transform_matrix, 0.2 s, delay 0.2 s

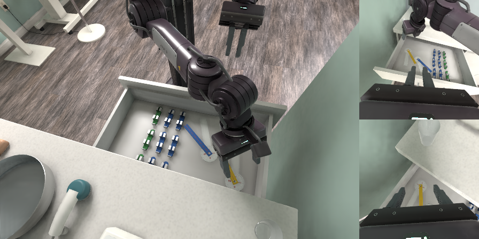R 729 -216 153, 43 -3 -90, -8 -100 -1, 75. L 469 -77 263, 58 -57 -59, -64 -76 11, 18. Camera 790 -368 626, -48 14 -87, 45 88 -11
right matrix: 0.901 -0.076 0.427 0.729 -0.071 -0.997 -0.027 -0.216 0.428 -0.007 -0.904 0.153; gripper: 0.075
left matrix: 0.513 -0.637 0.575 0.469 -0.311 -0.763 -0.567 -0.077 0.800 0.112 -0.589 0.263; gripper: 0.018

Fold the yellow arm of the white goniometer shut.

left matrix: 0.278 -0.762 0.585 0.478 -0.268 -0.646 -0.715 -0.104 0.922 0.042 -0.384 0.282; gripper: 0.005
